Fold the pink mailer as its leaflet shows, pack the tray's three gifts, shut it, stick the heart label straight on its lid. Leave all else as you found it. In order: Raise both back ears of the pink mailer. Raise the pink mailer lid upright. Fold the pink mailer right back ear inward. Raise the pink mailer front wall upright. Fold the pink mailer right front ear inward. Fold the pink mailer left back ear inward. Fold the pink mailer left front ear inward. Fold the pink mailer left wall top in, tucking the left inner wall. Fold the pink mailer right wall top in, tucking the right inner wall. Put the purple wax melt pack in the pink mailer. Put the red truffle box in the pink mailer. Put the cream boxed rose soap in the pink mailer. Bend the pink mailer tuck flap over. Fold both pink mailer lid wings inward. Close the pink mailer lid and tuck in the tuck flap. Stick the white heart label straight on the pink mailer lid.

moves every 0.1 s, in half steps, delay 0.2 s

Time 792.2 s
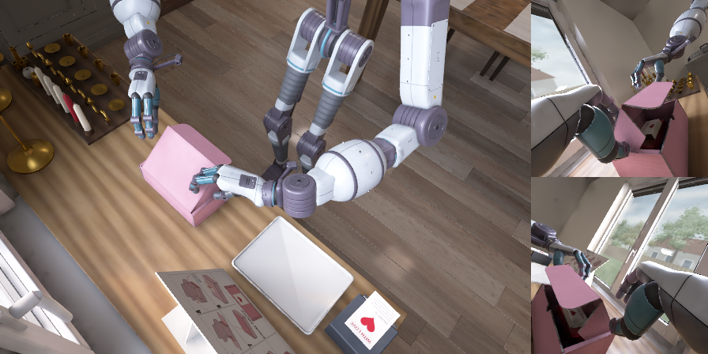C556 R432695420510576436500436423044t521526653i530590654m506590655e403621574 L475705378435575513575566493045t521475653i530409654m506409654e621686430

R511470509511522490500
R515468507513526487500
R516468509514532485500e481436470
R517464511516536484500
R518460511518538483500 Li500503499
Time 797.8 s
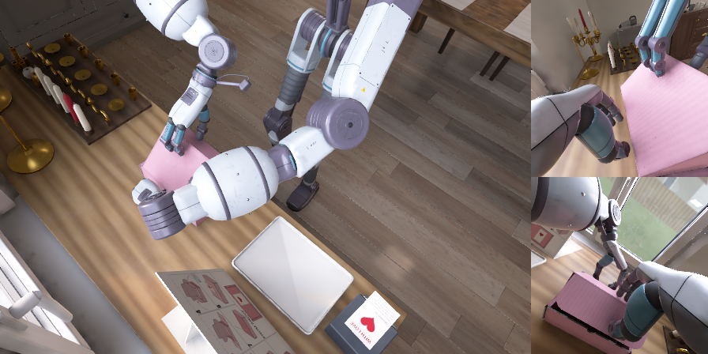C556 R460695411490599489435485426054t521521653i530595654m506596655e406593507 L445720375517595526585500447045t521475653i530410655m506409654e551654398

R486526484e504516494
R483522481503500497500
R483516481506500494500
R489510487
Rt501502499 Lt501500501
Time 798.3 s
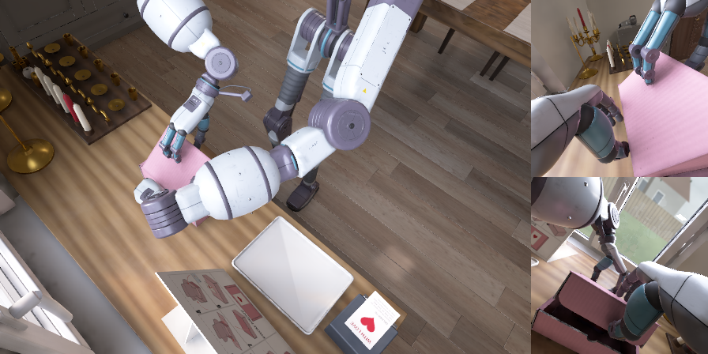C556 R457701408484597482436476427056t521519654i530595654m506596655e408598505 L445721376516595526585500447045t521475653i530410655m506409654e552655398

hold
Rt501503499 Lt502499501
hold
R500504500t501504500
R504512499494500506500
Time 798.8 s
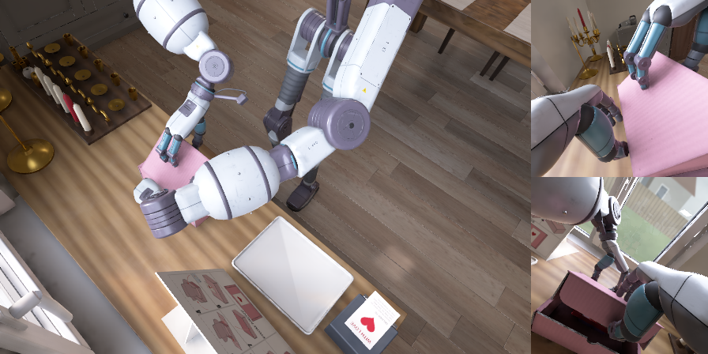C556 R456702406486598484436479426056t521519653i530595654m506596655e408598505 L445721376517595526584500446045t520474654i530410655m506409654e552655398

R508520499487500511500 Lt503500500
R509524501484500514500e512536485 L500502500
R508522504486500513500t502504500e513532487
R508520506489500510500e511528490
R508516506 Lt503500499
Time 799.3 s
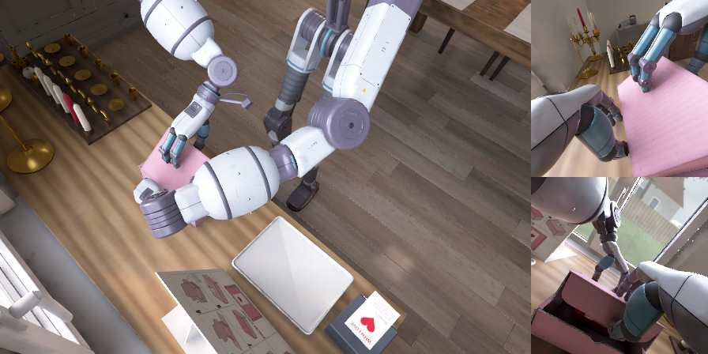C556 R457705406479595476438468429056t521520653i530596654m506596655e409603504 L445721376517595526584500446045t520474654i530410655m506409654e552655398

R510514509510500492500t502504500
R512512511526500478500e492478507 L499494498
R510512511534500469500t500503500i500499500m500498499e490464508 L495466485t503500500
R510516509534500469500t500506500i500497500m500496499e493466504 L498438471
R504516507526500476500t500508499i500495500m500494499e496478501 L522428461t500500501
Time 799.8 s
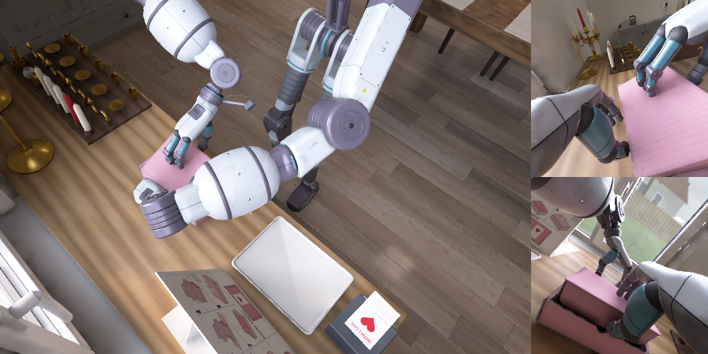C556 R459708409484597483436476427059t522520653i530597655m505601655e410604503 L445720376517595526584500446045t522474653i530410655m506409654e552655398

R503514501518500483500 L554436460t498500500
R500514500513500487500t500507499i500494499m500496500 L573444460t498500500e572492463
R499510496511500490500t499495501i500499500m500499501 L576442461500498500500
Ri500501500 L577450471496486508500
Ri500503500m500501500 L583468488494472513500
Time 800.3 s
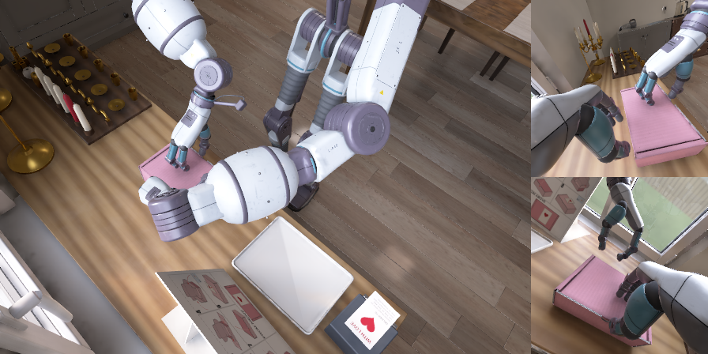C556 R461712410501600500434501425047t522527652i530593654m505595654e409600504 L456703366516595525585500447045t522474653i530410655m506409654e561651391

L590478497493466517500
Ri500504501 L588476497491466518500
Ri500503501m501500500 L585476496491464518500
L580480498493466517500
L552488497496480512500
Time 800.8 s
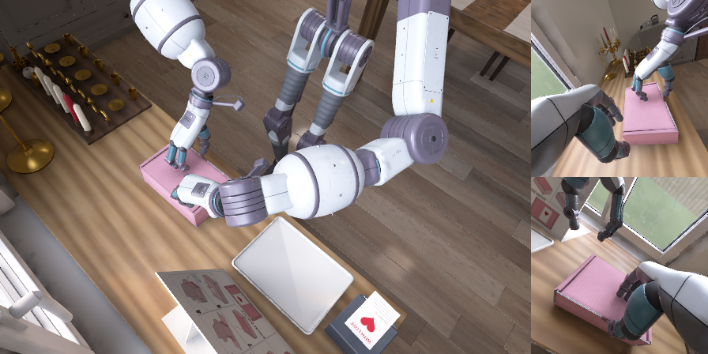C556 R461712410502600502434503425054t521521654i530594654m505596654e409599504 L476695363499598520595508469045t522474653i530410655m506409654e595656390

L519496500
Ri501503500 L497500499501498502500
Rm499500500
hold
hold
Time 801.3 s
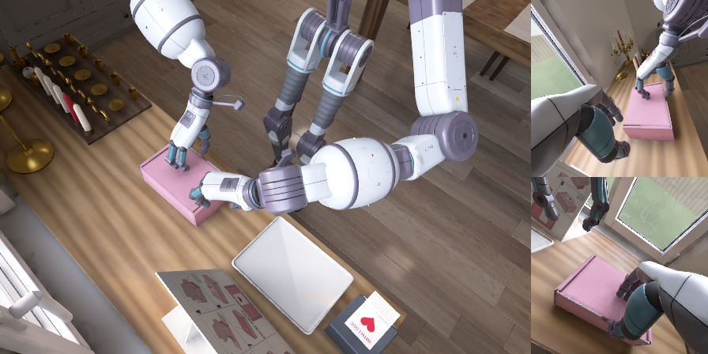C556 R461712410502600502434503425054t521521654i530594654m506596654e409599504 L484692363489598516597514481045t522474653i530410655m506409654e615658393

Ri500505501
L497500499
L497498499
hold
L499500498
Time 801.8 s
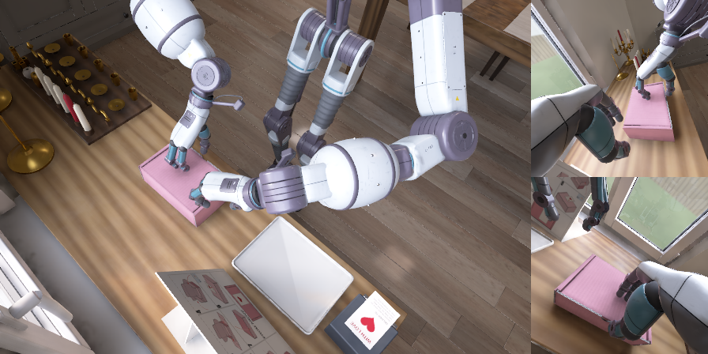C556 R461712411502600502434503425054t521521654i530595654m505596654e409599504 L484692362489598516597514481045t522474653i530410655m506409654e615658393

Ri500505501
hold
R500508500
R500512500
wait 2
R491486505t500504499i501497500m500497500e494482506 L514482493500498500500t500497500i500504500m500503500
R482460515501496502500t500506499i500495500m500495500e484462522 L535464484501496502500t500496500i500505500m500504500
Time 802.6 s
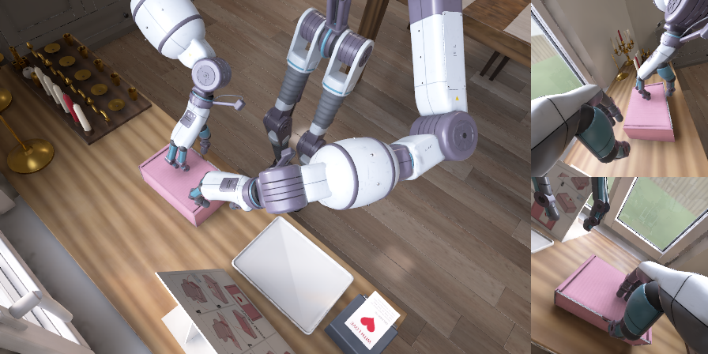C556 R461712411502600501434502425054t521521654i529595655m505596654e409599504 L484692363489598516597514481045t522474653i530410655m506409654e615658393

R455444536494490506500e468452562 L572470471499488509500i500505500m500504500
R434450565489484510500t500504500i500494499m500495500e457458603 L604498464500478513500t500497500i500505500m500504500
R422462582483480512500t500503500i500494499m500496500e453472633 L620518463499472515500t499497500i500505500m500504500
R418464581479478513500i500495500m500496500e458476643 L616518462497470516500t499497500m500504500e633476549
R422474575480478511500t500503500i500496500m500496500e467486645 L608524465496470514500t500497500m500504500e628460545
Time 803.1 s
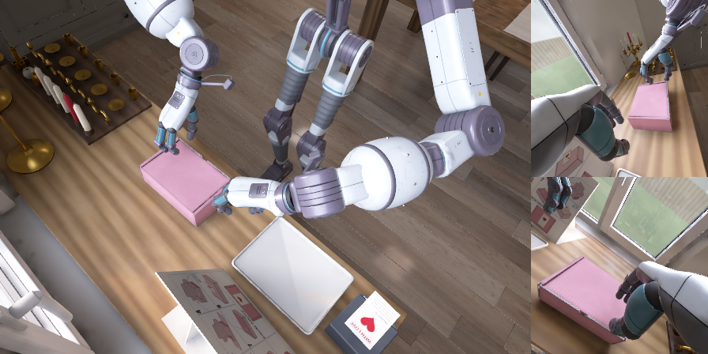C556 R451702419497600496441495420042t521527653i530589654m505590654e403592515 L500688356481597514598520492035t522470653i530416655m506414654e630654395

R425476566482480510500t500503500i500497500m500496500e479490643 L600524464494470515500t500500501m500499500e613458546
R432478561484482510500t500503500i500496500m500496500e488494637 L594522466494472515500t500497500i500502500m500501500e598468551
R439478557484484508500t500504500i500496500m500496500e497496628 L593522470494472515500t500499500i500499500
R443484556485486505500i500496500m500496500e503498620 L590524473494472513500t500497499i500501499m500501500
R445482550487488505500t500504500i500496500m500496500e509502611 L591518471492470513500t500499500i500499500m500501500e565506577
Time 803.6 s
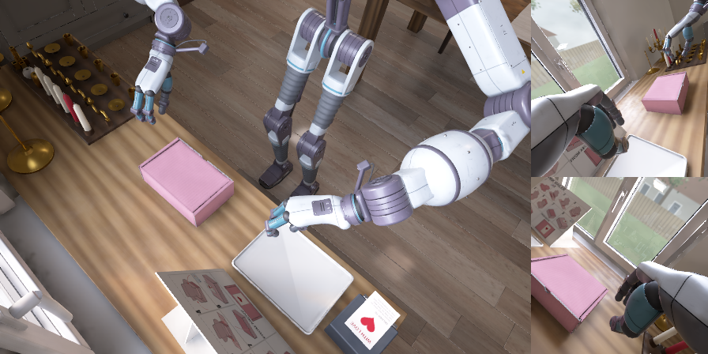C556 R432694437489597478458475413032t522530653i530582654m506584654e396587552 L526692346465594503593534516028t521467653i530420655m506417654e660646408

R454492543491490503500t500504500i500496500m500496500e510514598 L599524468490466514500t500499500e557526592
R461498535494492502500t500504500i500496500m500496500e513522582 L607526467491464516500
R476498521t500504500i500496500m500496500 L614518463488464515500
Rt500504500i500496500m500495500 L622514460486462513500
R500504500500500500500t500504500i500496500m500495500 L625518459486462513500
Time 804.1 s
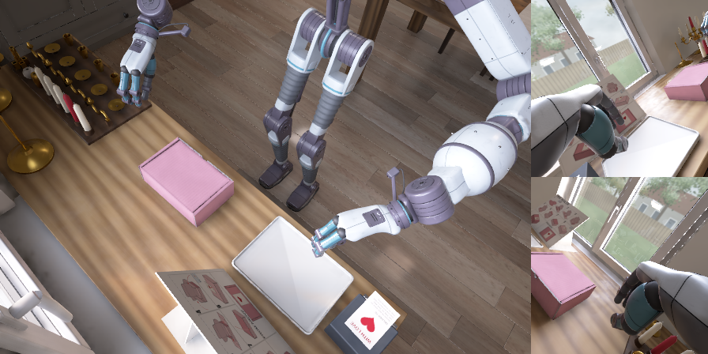C556 R420691448488594468467466412021t522536653i530576654m506578654e398589579 L551696337454588484579548537027t521465653i530419655m506419654e677649429

Rt500504500i500495500m500495500 L625516457487466511500
Rt499504500i500495500m500495500 L622512454490472508500
R500500500t499504500i500495500m500495500 L615512452491478505500e480544558
Rt500504500i500495500m500495500 L587528453495488504500e469542527
Rt500504500i500495500m500495500 L555540456
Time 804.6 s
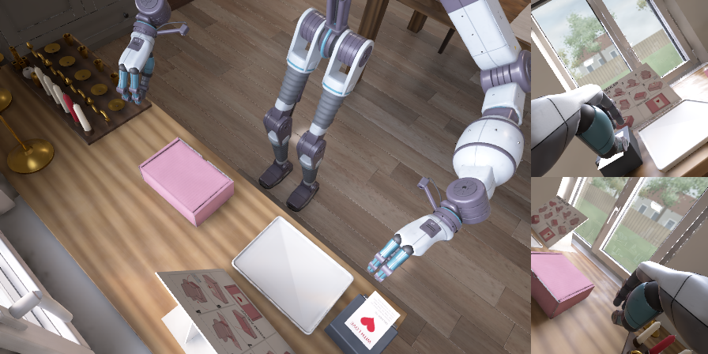C556 R419691448488594468467466412008t522542653i530570655m506570654e398590582 L583698325454580462561560552026t521465653i530419655m506419654e680661455

Rt500504500 L524532471
Rt500504500 L506512487499498498500
Rt500504500 L500502500
Rt500505500
Rt500503499i500497499m500498500
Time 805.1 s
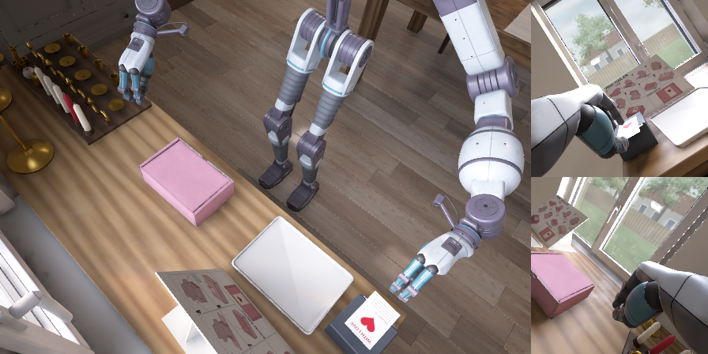C556 R419691448488594468467466412000t521547653i530564655m506565654e398590581 L593704317454579459558562553026t521465653i530419655m506419654e673668457

Rt501512495i500491496m501496498
Rt501506498i500495498m500498499
Rt500502499i500498499m500500499 L500502500
R498500501m500501501
hold
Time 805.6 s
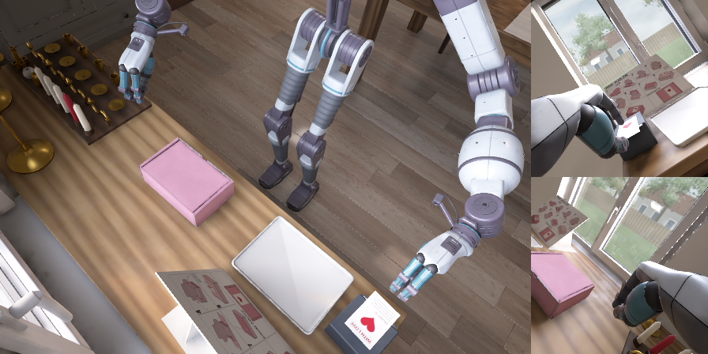C556 R419691448488594468467466412000t521550653i530564654m506562653e398590581 L593704318455579459558561553026t521465653i530419655m506419654e674668457

hold
hold
L499512496494500506500
L496522495488500515500
L495528498483500519500
L494526494481500519500
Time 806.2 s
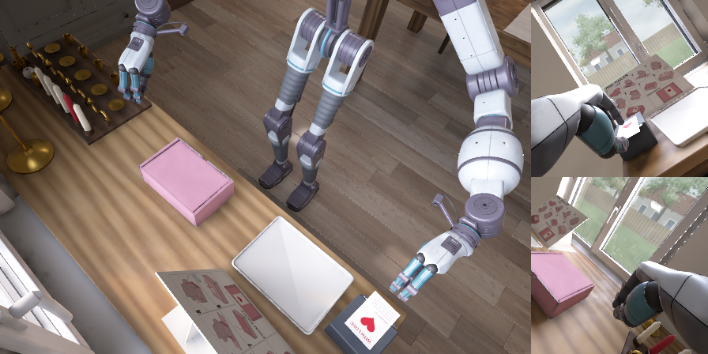C556 R419691448488594468467466412000t521549653i530564654m506563654e398590582 L594704317453578457558563552026t521465653i530419655m506419654e672670458

L490530489480500522500
L483532482479500524500
L478528478480498522500
L475518477485498518500
L476506479491500510500
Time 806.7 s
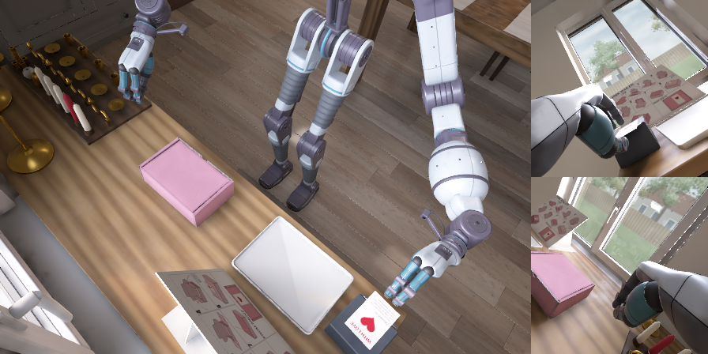C556 R419691448488594468467466412000t521549653i530564654m506563654e398590582 L591710315442562447546579541026t521465653i530419655m506419654e644689463

L481500481
L488498489
hold
hold
hold
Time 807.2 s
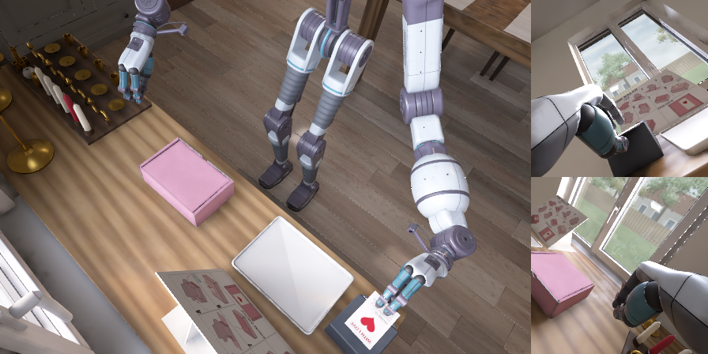C556 R419691448488594468467466412000t521549653i530564654m506563654e398590582 L585713310436550442537587533026t521465653i530419655m506419654e632693457

hold
hold
L501498502
hold
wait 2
Lt500499500i500502500m500501500
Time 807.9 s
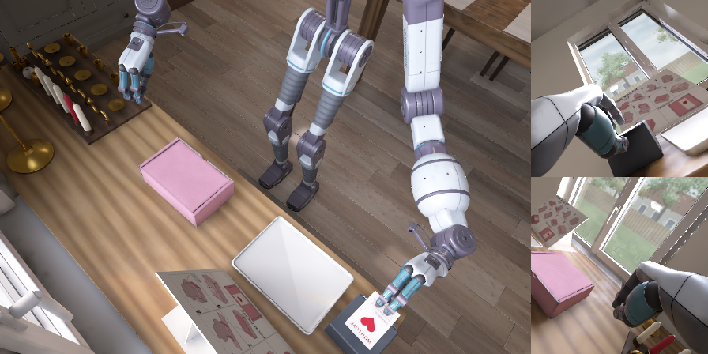C556 R419691448488594468467466412000t521549653i530564654m506563654e398590582 L585712310436550442537587533026t521465653i530419655m506419654e632693458

Lt500496500i500505500m500504500
Li500505500
Lt500496500i500506500m500504500
Lt500496500i500506500m500504500
Lt500496500i500506500m500504500
Lt500496500i500506500m500504500
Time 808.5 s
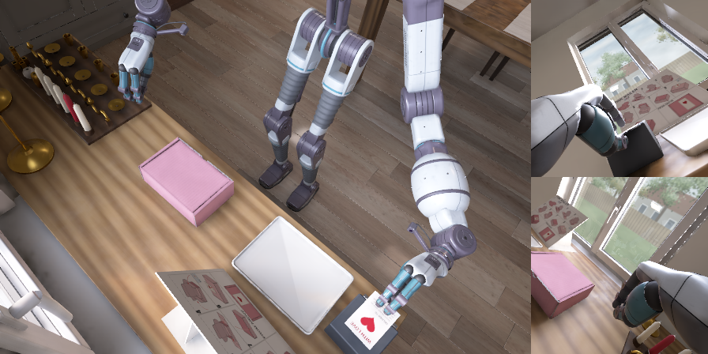C556 R419691448488594468467466412000t521549653i530564654m506563654e398590582 L585712310436550442537587533017t522461653i530425655m506423654e632693458

Lt500496500i500506500m500505500
Lt500496500i500506500
Lt499496500m500505500
Lt499496500m500505500
Lt499495500m500505500
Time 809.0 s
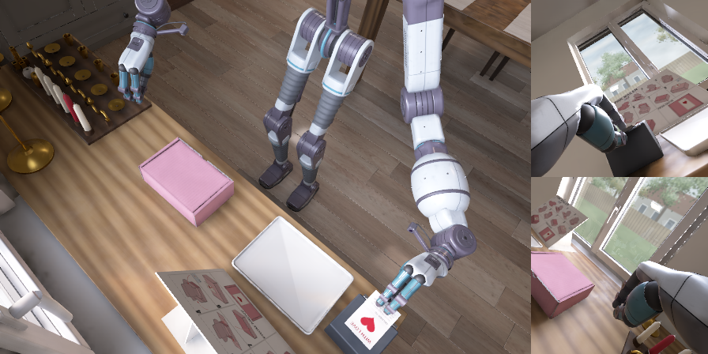C556 R419691448488594468467466412000t521549653i530564654m506563654e398590582 L585712310436550442537587533004t522455653i530434655m506430654e632693458

Lt500495500m500504500
L499502498t500498500i500504499m500500499
Lt500494498i500507498m500502499
Lt501488496i499511496m500503498
Lt501485494i499512495m500505498
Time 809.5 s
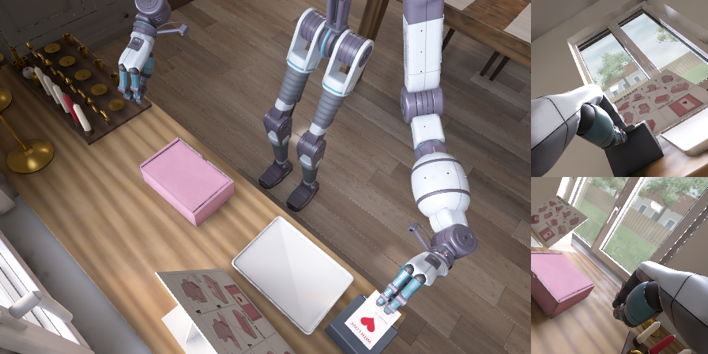C556 R419691448488594468467466412000t521549653i530564654m506563654e398590582 L585712310436550442537587533000t522453654i530434656m506433655e632693458

hold
hold
hold
L500492500e509498501
L499478498500500500500e513496502
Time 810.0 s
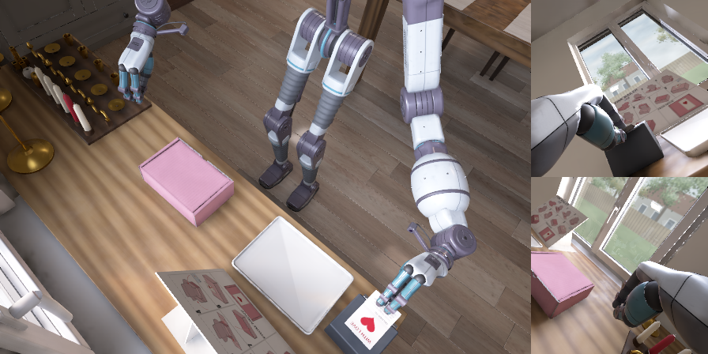C556 R419691448488594468467466412000t521549653i530564654m506563654e398590582 L585712310436550442537587533000t521452653i530435655m506435654e632693458

L497468497499500503500e513496502
L497462497e511496501
R501500502 L496462495498500501500
L494458494498500501500
L491458492499500503500
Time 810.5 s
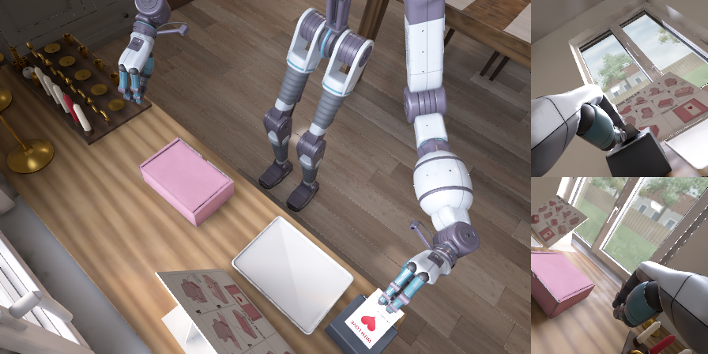C556 R419691448488594468467466412000t521549653i530564654m506563654e398590582 L584706309435549441536587533000t521451653i530436655m506435654e634693458

L489452491
L487450487498500501500
L486450490498500501500e516490490
L479450505e522492503
L469452521502498499500
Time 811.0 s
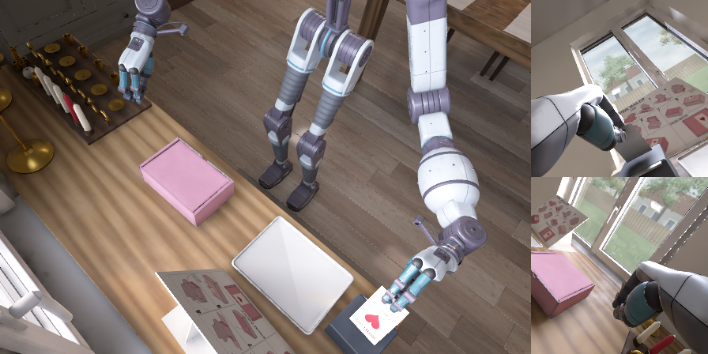C556 R419691448488594468467466412000t521549653i530564654m506563654e398590582 L582694307435548441535588532000t521451653i530436655m506435654e636691456

L447468544506496494500
L428480561508494491500
L419490572511492488500e575470540
L424492573513490489500e601446518
L442492554510492492500e591442494
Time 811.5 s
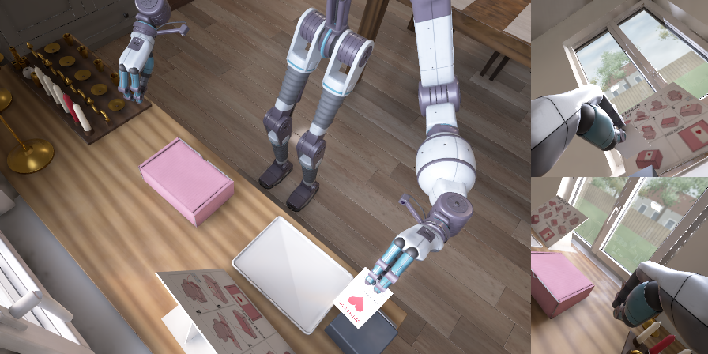C556 R419691448488594468467466412000t521549653i530564654m506563654e398590582 L569685316439553441538585537000t521451653i530436655m506435654e645689462

L461496535506496494500e560456484
L469496521e535472484
L469492521503500497500e484514510
L469490521503498497500e440548533
L469494521505496496500e423558541
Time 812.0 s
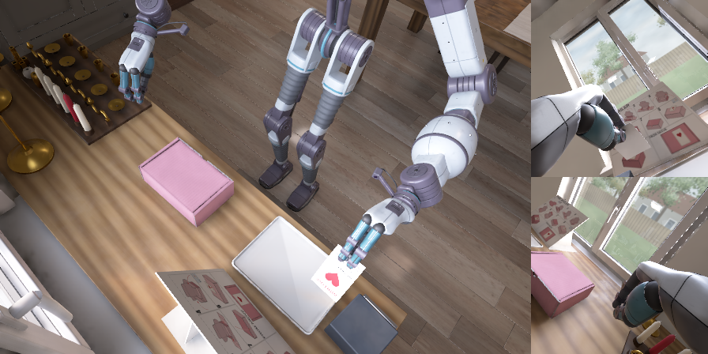C556 R419691448488594468467466412000t521549653i530564654m506563654e398590582 L557684327446561442542579544000t521451653i530436655m506435654e664677461

L453492529507496496500e411558541
L433492540508494493500e385566548
L445490532e404550539
L475496515503498497500e453522518
Le492502503
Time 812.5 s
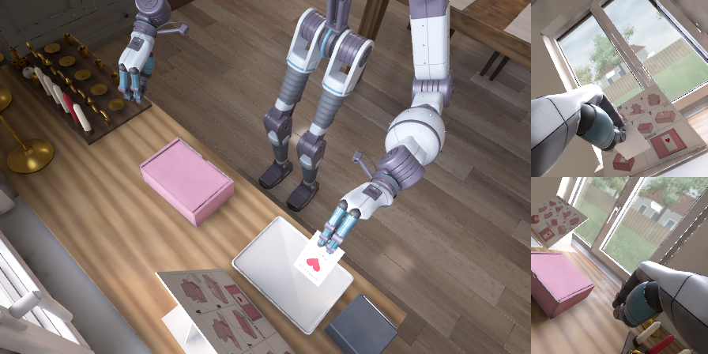C556 R419691448488594468467466412000t521549653i530564654m506563654e398590582 L544682335451566443543575550000t521451653i530436655m506435654e643691471

hold
L504502499500500500500
Le532488487
Le560472473
Le573462466
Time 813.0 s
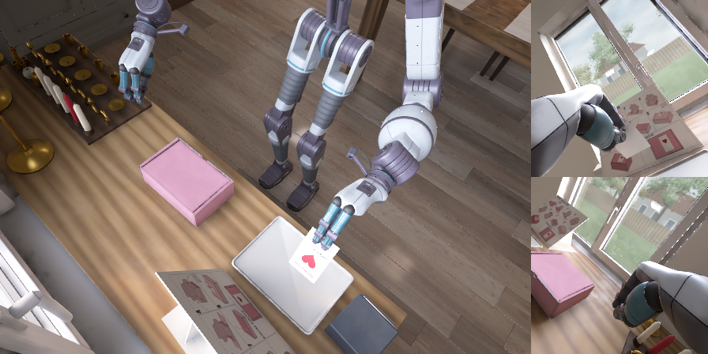C556 R419691448488594468467466412000t521549653i530564654m506563654e399590582 L544682336452567444543574551000t521451653i530436655m506435654e637694474

Le567462466
Le559464469
L501504502e553466469
Le547466469
Lt501488496m501504498e541468473
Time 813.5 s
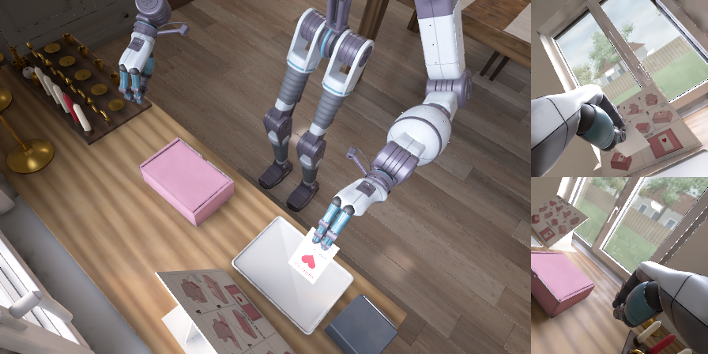C556 R419691448488594468467466412000t521549653i530564654m506563654e398590582 L544682336452567444544574551000t521451653i530436655m506435654e652686466

Le535468473
Le533470474
Le531470474
Le529470475
Le526472476
